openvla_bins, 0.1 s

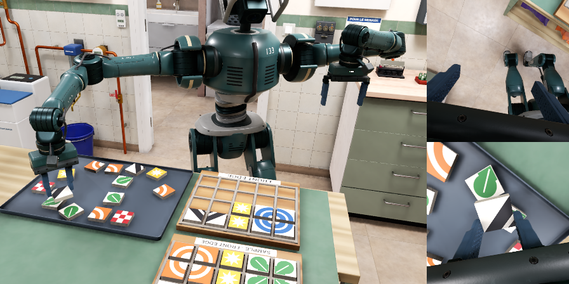R -426 129 979, -4 89 46, -81 24 -54, 47. L 416 -132 1146, -2 89 46, -100 0 -5, 110. Base. Camera 640, 3 -89 -46

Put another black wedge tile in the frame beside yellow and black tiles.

150 129 128 129 119 123 88 128 128 128 128 128 128 255 128 128 128
